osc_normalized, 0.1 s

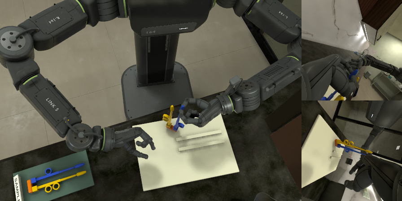R 542 -130 139, 63 62 -46, -69 73 4, 10, tips 13 23 104, 13 56 106, 5 36 62, -8 34 56, -18 33 50. L 447 -27 198, -44 -89 -13, -90 44 0, 1, tips 16 -28 90, 16 -47 92, 5 -37 54, -8 -35 48, -18 -35 44. Base. Camera 715 -152 898, -40 6 -91, 14 99 0

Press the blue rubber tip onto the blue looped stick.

[0.000, 0.000, 0.000, 0.000, 0.000, 0.000, 0.74, 0.000, 0.000, 0.000, 0.000, 0.000, 0.000, 0.000, 0.000, 0.000, 0.000, 0.000, 0.000, 0.000, 0.000, 0.000, 0.006, -0.007, -0.013, -0.006, -0.012, -0.002, 1.00, 0.000, 0.000, 0.000, 0.000, 0.000, 0.000, 0.000, 0.000, 0.000, 0.000, 0.000, 0.000, 0.000, 0.000, 0.000, 0.000, 0.000, 0.000]
